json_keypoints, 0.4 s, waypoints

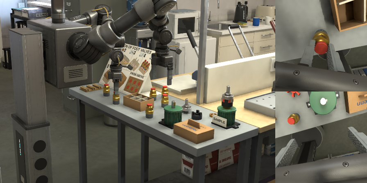R 420 -320 231, 0 0 -100, 0 -100 0, 110. L 409 81 72, 0 0 -100, -39 -92 0, 27. Base. Camera -751 -1868 754, 53 80 -29, 83 -55 1
{"right": {"points": [419.6, -320.0, 350.9, 419.6, -254.9, 230.9, 419.6, -384.9, 230.9]}, "left": {"points": [409.3, 80.4, 191.6, 399.8, 59.3, 71.6, 418.1, 102.2, 71.7]}, "base": [0.0, 0.0, 0.000]}

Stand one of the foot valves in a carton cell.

{"right": {"points": [419.6, -320.1, 350.9, 419.6, -255.0, 230.9, 419.6, -385.0, 230.8]}, "left": {"points": [413.4, 75.7, 243.1, 409.3, 66.5, 123.1, 416.6, 85.2, 123.2]}}
